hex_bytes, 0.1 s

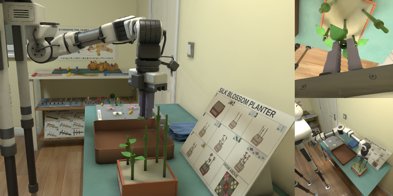R 2 228 776, -1 100 0, 66 1 -75, 12. Base. Camera 466, 1 23 97, 100 -2 0

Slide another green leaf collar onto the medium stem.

817830809800800800EF0800800800
